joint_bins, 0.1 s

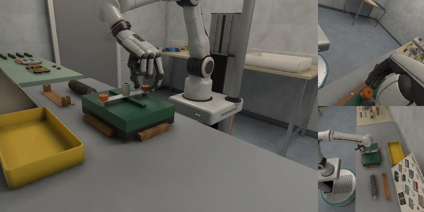R joints 2 16 91 -4 112 -158, 523 95 936, -1 0 -100, -42 91 1, 42, tips 21 35 176, 33 98 178, 9 98 178, -14 57 94, -30 55 85. Torso joints 362. Camera 1016 686 1145, -65 -67 -35, -73 68 4

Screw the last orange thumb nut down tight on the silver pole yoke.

128 128 128 128 128 128 63 128 130 128 128 126 128 128 126 128 128 128 128 128 128 128 128
